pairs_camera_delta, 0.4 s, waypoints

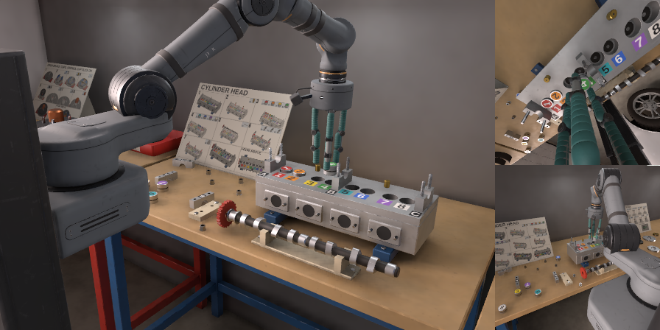R 199 -12 1105, -1 94 35, 80 21 -56, 41. Base. Camera 1359, 0 -94 -34

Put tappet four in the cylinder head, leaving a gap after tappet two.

position x=+5 y=+14 z=+7 rotation rx=+0.4 ry=+0.0 rz=-0.9 grip=-10 | base forward=+0 left=+0 turn_left=+0.0
